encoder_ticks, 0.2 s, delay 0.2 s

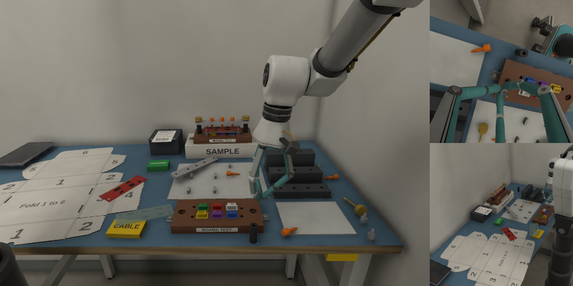R joints 30 96 -71 103 -86 48 102, 289 -486 67, 1 12 -99, 14 98 11, 8, tips 0 -8 197, 11 4 199, -11 3 199. Torso joints 527. Base. Camera -218 -435 435, 91 11 -41, 10 -99 -4
2389,3145,1237,3216,1075,2589,3205,8,0,-8,197,11,4,199,-11,3,199,527,0,0,2048

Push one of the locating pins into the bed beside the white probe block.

2372,3132,1122,3138,1489,2505,2816,0,0,-7,197,-1,2,195,0,0,196,527,0,0,2048
